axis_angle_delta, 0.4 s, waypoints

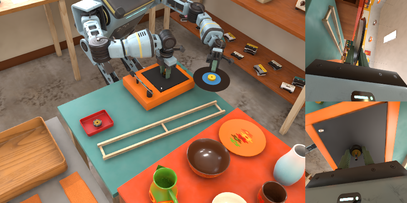R 562 -193 76, 0 1 -100, 97 -25 0, 35. L 765 -73 132, 43 -90 -1, 1 0 100, 13. Camera 1231 -1097 1030, -44 54 -72, 75 66 3

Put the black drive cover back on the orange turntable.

right position: -0.1 0.0 -0.1; rotation: 0.97 -0.20 -0.11 0.2; gripper: 0.0
left position: -0.1 0.0 0.2; rotation: -0.89 -0.46 -0.02 0.7; gripper: 0.0
